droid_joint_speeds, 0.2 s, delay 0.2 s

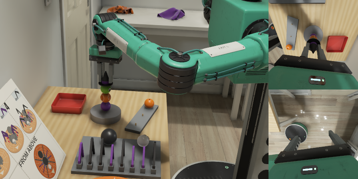R joints 15 107 7 108 -67 106 -160, 401 -528 1154, 0 0 -100, 0 -100 0, 110. L joints 87 27 -81 92 88 -98 133, 611 89 964, 0 0 -100, 93 -37 0, 28. Torso joints 578. Base. Camera 692 1273 1493, -14 -89 -43, -99 14 4

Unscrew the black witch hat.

[0.01, 0.00, -0.01, 0.00, 0.00, 0.00, 0.00, 0.00, -0.01, 0.00, 0.03, 0.00, -0.01, -0.03, 0.64, 0.61, 0.001, 0.000, 0.000, 0.00]
